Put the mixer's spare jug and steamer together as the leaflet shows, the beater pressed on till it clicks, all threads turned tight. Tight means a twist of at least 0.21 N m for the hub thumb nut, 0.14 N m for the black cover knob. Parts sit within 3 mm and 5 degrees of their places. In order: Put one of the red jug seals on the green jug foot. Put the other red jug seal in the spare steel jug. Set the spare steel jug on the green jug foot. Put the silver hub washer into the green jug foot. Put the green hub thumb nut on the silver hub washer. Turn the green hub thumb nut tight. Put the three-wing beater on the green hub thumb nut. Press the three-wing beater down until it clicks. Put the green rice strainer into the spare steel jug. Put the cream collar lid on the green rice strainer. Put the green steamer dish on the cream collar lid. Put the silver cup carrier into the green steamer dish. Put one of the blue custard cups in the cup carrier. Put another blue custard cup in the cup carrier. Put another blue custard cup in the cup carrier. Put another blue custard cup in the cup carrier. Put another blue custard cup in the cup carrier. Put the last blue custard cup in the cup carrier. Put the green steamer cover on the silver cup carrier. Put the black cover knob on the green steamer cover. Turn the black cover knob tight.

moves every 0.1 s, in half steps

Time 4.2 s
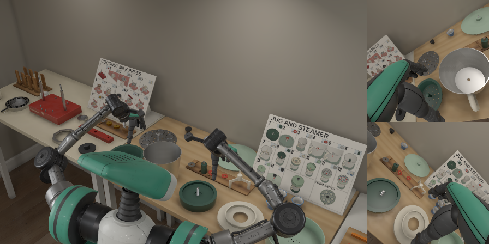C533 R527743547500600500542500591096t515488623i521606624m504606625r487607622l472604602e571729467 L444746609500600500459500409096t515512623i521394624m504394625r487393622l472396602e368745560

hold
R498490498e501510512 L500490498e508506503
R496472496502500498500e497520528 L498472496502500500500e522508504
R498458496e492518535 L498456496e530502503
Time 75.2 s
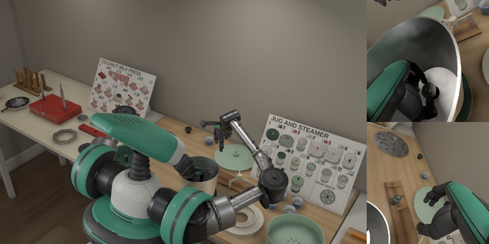C533 R532761609500600500489500599044t515517625i524576626m506577625r490540566l479539560e567732508 L508798578503600493465494406017t516476607i517433608m506455562r490457556l478458551e433731611

L500512500496500502500
L500510500496500502500
L498510500496500502500
L498512500496500502500
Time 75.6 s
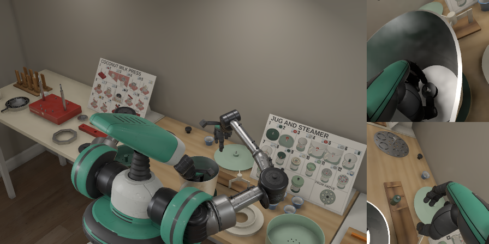C533 R532761609500600500489500599044t515517625i524576626m506577625r490540566l479539560e567732508 L508800578502599489465491407017t516476607i517433608m506455562r490457556l478458551e433732611

L500512500496500502500
L500510500t500498499i501504499
Lt500499500i500501500
Lt500501500i500499500
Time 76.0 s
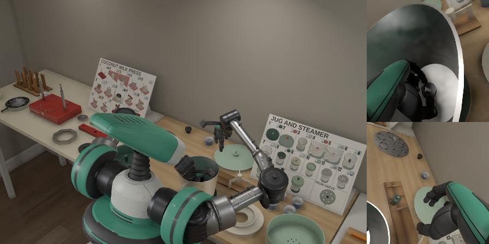C533 R532761609500600500489500599044t515517625i524576626m506577625r490540566l479539560e567732508 L508802578501599488465489407017t516476608i517433608m506455562r490457556l478458551e432734611

Lt500502500i500498500
Lt500503500i500497500
Li499496500m500501505r500502503l501502502
Lt500501499m500501506r501503504l500501503
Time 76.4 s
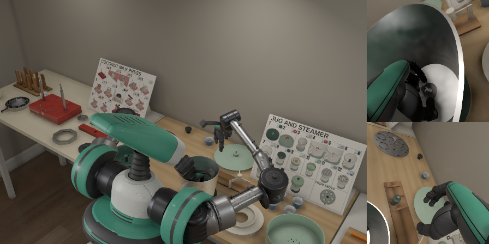C533 R532761609500600500489500599044t515517625i524576626m506577625r490540566l479539560e567732508 L508802578501599488466489407022t516479607i517429608m506456565r490459558l478460553e432734611

Lt501500499m500500507r500502506l501502506
Lm500500506
Lm500500505l500500503
Lr500500502l500500502
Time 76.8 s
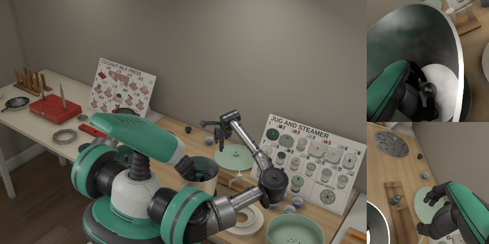C533 R532761609500600500489500599044t515517625i524576626m506577625r490540566l479539560e567732508 L508802578502599488465489407022t517479607i517428608m506456573r490460563l478461558e432734611

Lm500500502r500500502
Lr500500502
L500490498r500500502
L500468498l500500501
L500440500e490470501
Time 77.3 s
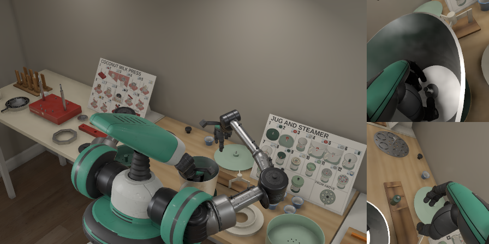C533 R532761609500600500489500599044t515517625i524576626m506577625r490540566l479539560e567732508 L508798578502599488465489407022t517479607i517428608m506456574r490460566l478461559e432733611

L500414500e488458499
L500398500e486450497
L500390500e486450495
L498398500498502502500e489458493
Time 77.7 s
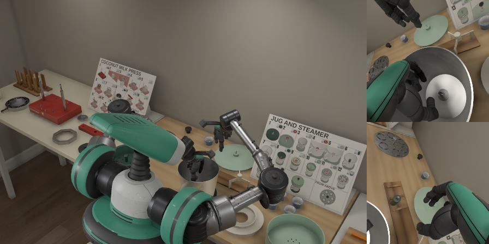C533 R532761609500600500489500599044t515517625i524576626m506577625r490540566l479539560e567732508 L508777578502599488465490407022t517479607i517428608m506456574r490460566l478461560e430723611

L498418500e488466495
L489438507
L468458521
L444472536502500500500
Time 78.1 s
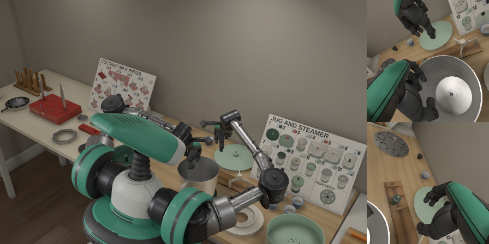C533 R532761609500600500489500599044t515517625i524576626m506577625r490540566l479539560e567732508 L504765580502599487465489407022t517479607i517428608m506456574r490460566l478461560e425718610

L423480548502498500500
R494504503500496500500 L412484557502496500500
R485512510500490500500 L409490563504494500500e382514496
R474524517500482500500 L414496567506494503500
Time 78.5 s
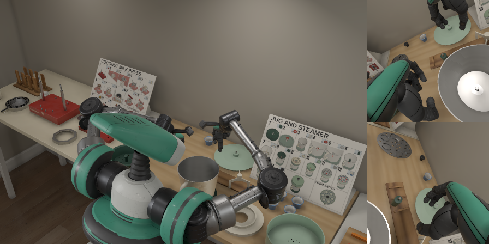C533 R530762610500600500484500599044t515517625i524576626m506577625r490540566l479539560e567732509 L486762592503599490468491406022t517479607i517428608m506456574r490460566l478461560e403721611

R465532524500474500500 L427500579506494503500
R463538526500470500500 L444506591504492502500
R465540528500466500500 L465510601504492502500
R467542525500466500500 L483516605506492503500
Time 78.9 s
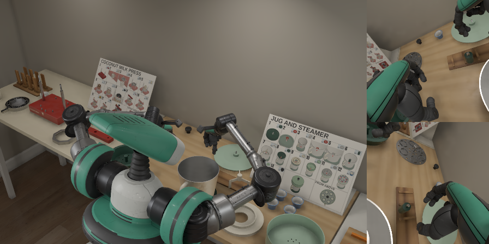C533 R523770615500600499463501593044t515517625i524576626m506577625r490540566l479539560e563737515 L475764611501600492473493404022t517479607i517428608m506456574r490460566l478461560e385726607

R471544523502466500500 L501520607508492503500
R474548519502466500500 L513520606508492501500e506508505
R476552518500466500500e479528526 L523522605506492501500e521502508
R480552514500470500500 L527524603506494501500e529502511
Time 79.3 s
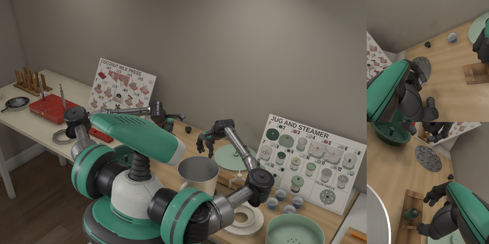C533 R517781619500600499441501581044t515517625i524576626m506577625r490540566l479539560e559743522 L477769634500600496478496403022t517479607i517428608m506456574r490460566l478461560e385729608

R487538511502478500500 L528524599506494501500
R492528503500488500500 L523526585506494501500
R496516500500494500500 L517524564
L514518540504498498500
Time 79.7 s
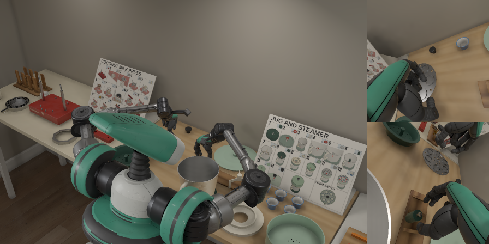C533 R516786620500600500434500575044t515517625i524576626m506577625r490540566l479539560e556746524 L481774650499600498481498402022t517479607i517428608m506456574r490460566l478461560e392730610

L508510517
hold
L500498498
hold
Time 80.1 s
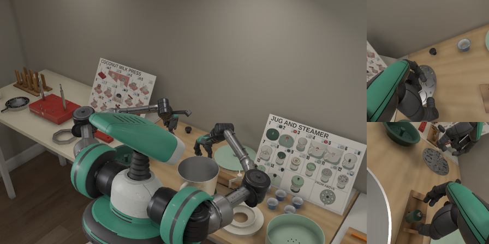C533 R516786620500600500435500576044t515517625i524576626m506577625r490540566l479539560e556746524 L481774651500600500481500402022t517479607i517428608m506456574r490460566l478461560e393731610

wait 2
Lt500501503i500497504m500500503
Lt501509512i501487514m499496520
Lt502521517i501475516m499480540
Lt499529512i507473509m500447544
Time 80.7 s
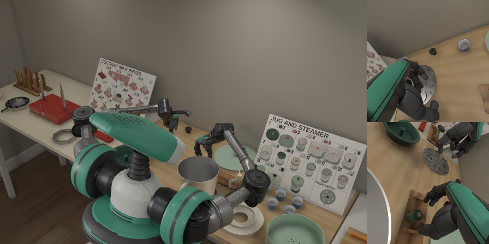C533 R516786620500600500435500576044t515517625i524576626m506577625r490540566l479539560e556746524 L481774651500600500481500402043t518489620i517412623m505452598r490460566l478461560e393731610

Lt498522504i506485502m501448527
Lt497511499i505493499m501465507
Lt499504499m501483500
hold
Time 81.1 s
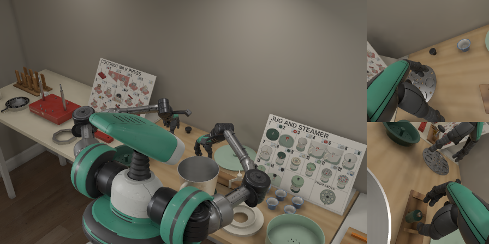C533 R516786620500600500435500576044t515517625i524576626m506577625r490540566l479539560e556746524 L481774651500600500481500402096t515511623i523395624m506398625r490460566l478461560e393731610

hold
R500502500500492500500 Lt500499501i500506502m500503500
R498510498500484500500 Lt500493501i500512501m500509500
R496524498500480502500 Lt500489501i500515501m500512500
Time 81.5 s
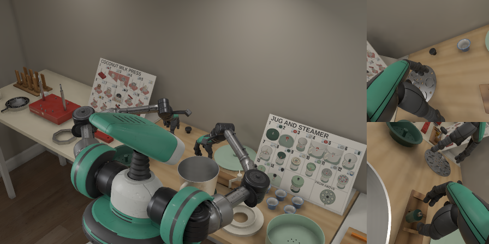C533 R516787620500600500431500572044t515517625i524576626m506577625r490540566l479539560e555747524 L481774651500600500481500402096t515510624i524401626m506398625r490460566l478461560e393731610

R496536498500482502500 Lt500487501i500511500m500512500
R500542498500488500500 Li500510500m500512500
R500542498 Li500511500m500512500
R500526500 Lt499496499i500511500m500512500
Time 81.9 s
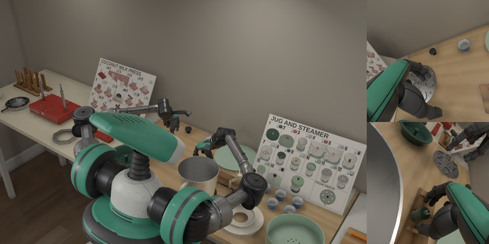C533 R515795620500600500424500565044t515517625i524576626m506577625r490540566l479539560e554751525 L481774651500600500481500402066t516497625i524417626m506415625r490460566l478461560e393731610

R498510500 Lt499492499i500510500m500512500
Lt500491500i500505500m500505500
Rt500503500i500496500m500497500 Lt500490500i500503500m500504500
Rt500505500i500494500m500495500 Lt500499500m500501500
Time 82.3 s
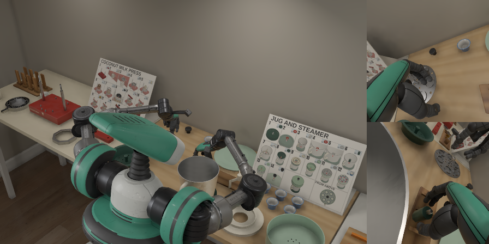C533 R515796620500600500424500565043t515518625i524575626m506576625r490540566l479539560e554752525 L481774651500600500481500402047t515487625i524426626m506425625r490460566l478461560e393731610

Rt500505500i500494500m500495500 Lt500496499i500504499m500505499r500500499l501500499
Rt500505500i500494500m500495500 Lt500498500i500501500m500501500r500499500l501500500
Rt500504500i500494500m500495500 Lt500495500i500499500r500499500
Rt500505500i500494500m500495500 Lt500496500i500501500m500501500r500500501
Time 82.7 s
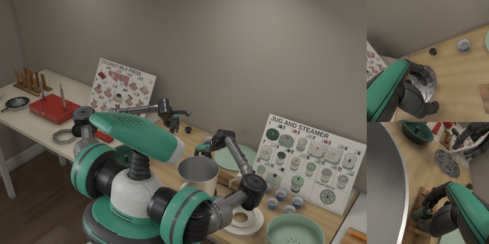C533 R515796620500600500424500566029t516524625i524567626m506569625r490540566l479539560e554752525 L481774651500600500481500402041t515483625i524428625m506427625r490459566l479461560e393731610

Rt499505500i500494500m500495500 Lt501489498i500505499m500505498r500500498l500500498
Rt499505500i500494500m500495500 Lt500498500i500501500m500501500r500501500l500501500
Rt500500499i500499500m500495500 Li500497500m500497500l500500501
Rt501506499i499496499m500498499 Lm500496501r500500501l500500501
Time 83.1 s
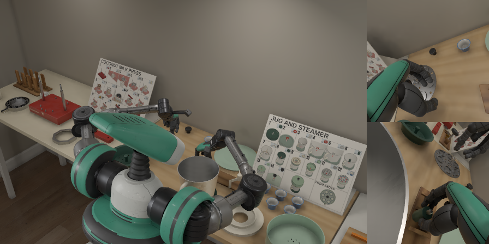C533 R515796620500600500424500566023t515526625i524563626m506564626r490540566l479539560e554752525 L481774651500600500481500402035t515478624i524429625m506428625r490460566l479461560e393731610

Rt501514496i499493497m500496497r500500498l500500498
Rt502521494i498490497m500493497r500500497
Rl501500497
Ri498490497m499492497r500500497
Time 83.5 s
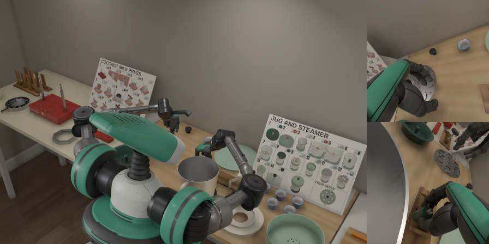C533 R515796620500600500424500566021t515528624i524563626m506564625r490540564l479540557e554752525 L481774651500600500481500402038t515480624i524427625m506426625r490460566l479461560e393731610

Rr500500497l501500498
Rr500500497l500500498
hold
R500494500t502519494i498489496m500491496r500501497l500500498
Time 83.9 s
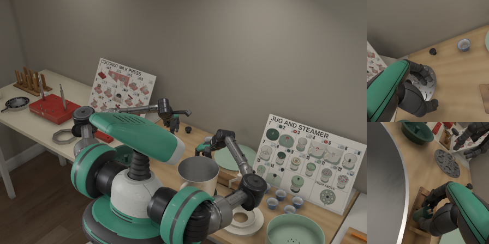C533 R515796620500600500424500566020t515528624i524563626m506564625r490540560l479540555e554752525 L481774651500600500481500402038t515480624i524427625m506426625r490460566l479461560e393731610

R500476500500498500500l500501498
R500450498500494500500r500501497l500501498
R503422490500484500500t501520494m500492497r500501498l500501498
R508404483500474500500
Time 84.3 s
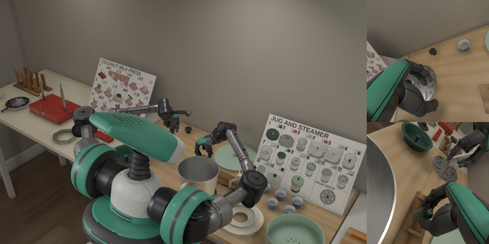C533 R516784619500600500420500559020t515528624i523562626m506564625r490541557l478541552e554749526 L481774651500600500481500402038t515480624i524427625m506426625r490460566l479461560e393731610

R513396473500466500500e503452508
R516396465498462500500m500491497r500501499l500501499e501450506
R518402460498462500500e500454504
R517406456498462500500
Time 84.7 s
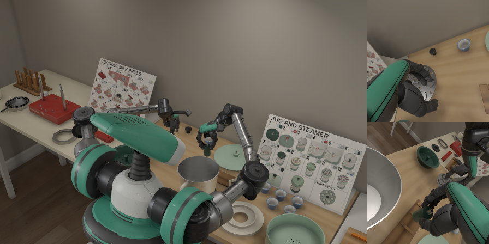C533 R519764612500600500407500537020t514528624i523562626m506564625r490542556l478542551e554739527 L481774651500600500481500402038t515480624i524427625m506426625r490460566l479461560e393731611

R512412445498462500500
R504422438498460502500
R492440427498462502500
R478460419498462500500e523492472
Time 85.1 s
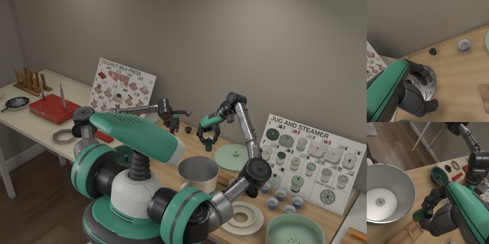C533 R519750598500600500401500510020t514528624i523562626m506564625r490542556l478542551e556734525 L481775651500600500481500402038t515480624i524427625m506426625r490460566l479461560e393731610

R463486412498464500500
R451506408498464500500
R450524416498468502500
R459534433498474502500
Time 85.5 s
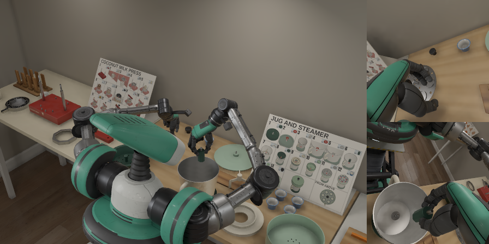C533 R510751581500600501401500486020t514528624i523562626m506564625r490542556l478542551e561737519 L481774651500600500481500402038t515480624i524427625m506426625r490460566l479461560e393731611

R474548459498484502500
R488562481e510530483
R497582494e510536481
R498594498e508542481 Le500492500
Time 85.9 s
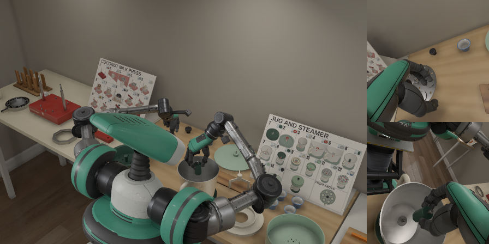C533 R508766577500600500402500482020t514528624i523562626m506564625r490542556l478542551e563744515 L481775651500600500481500402038t515480624i524427625m506426625r490460566l479461560e393731611

R498584498
R500556498
R500528498
hold
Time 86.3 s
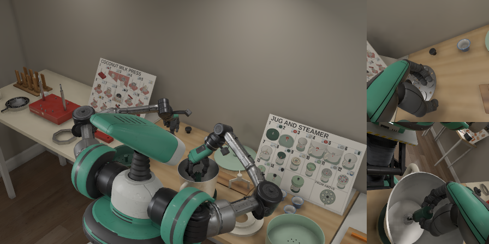C533 R508776577500600500402500482020t514528624i523562626m506564625r490542556l478542551e564750513 L481774651500600500481500402038t515480624i524427625m506426625r490460566l479461560e393730610

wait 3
R500500500
R500504500
R500508498
R500510496
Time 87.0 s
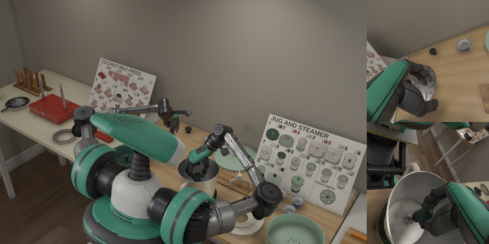C533 R508777577500600500402500482020t514528624i523562626m506564625r490542556l478542551e564751512 L481774651500600500481500402038t515480624i524427625m506426625r490460566l479461560e393730610

R500510496
R500512498
R500512500
R500512500
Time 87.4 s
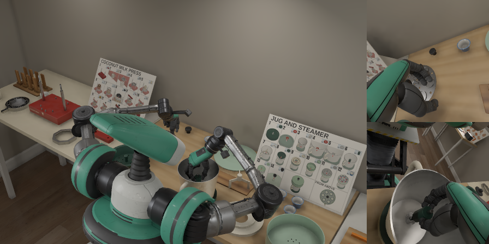C533 R508780577500600500402500482020t514528624i523562626m506564625r490542556l478542551e564752512 L481774651500600500481500402038t515480624i524427625m506426625r490460566l479461560e393730610

R500510500
R500510498
R500510498
R500512500
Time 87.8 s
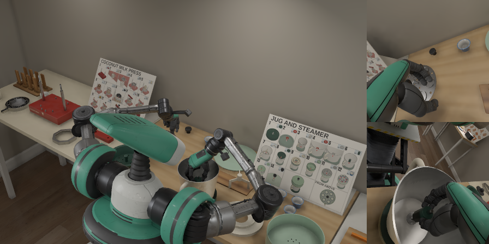C533 R508782577500600500402500482020t514528624i523562626m506564625r490542556l478542551e564753511 L481774651500600500481500402038t515480624i524427625m506426625r490460566l479461560e393730610

R500512500
R500512500
R500510498
R500510498
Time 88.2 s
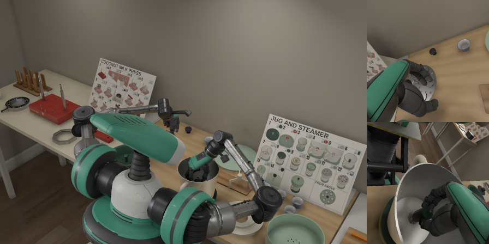C533 R508785577500600500402500482020t514528624i523562626m506564625r490542556l478542551e564755511 L481774651500600500481500402038t515480624i524427625m506426625r490460566l479461560e393730610

R500512500
R500512500
R500510500
R500510500
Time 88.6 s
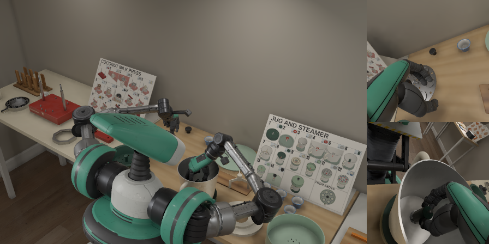C533 R508787577500600500402500482020t514528624i523562626m506564625r490542556l478542551e564756510 L481774651500600500481500402038t515480624i524427625m506426625r490460566l479461560e393730610

R498512500
R500508500
R500498500
hold
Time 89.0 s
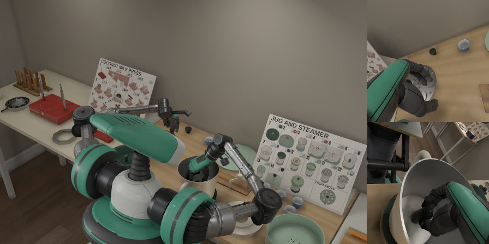C533 R508788577500600500402500482020t514528624i523562625m506564625r490542556l478542551e564756510 L481774651500600500481500402038t515480624i524427625m506426625r490460566l479461560e393730610

hold
hold
hold
hold
R500500500500514498500
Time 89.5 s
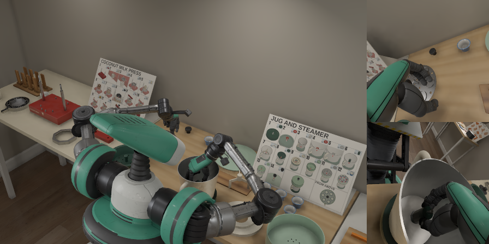C533 R508788577500600500402500482020t514528624i523562625m506564625r490542556l478542551e564756510 L481774651500600500481500402038t515480624i524427625m506426625r490460566l479461560e393730610

R500502500500532498500
R500502500500566500500
R500502500500594500500
R500502500500608500500e532490423
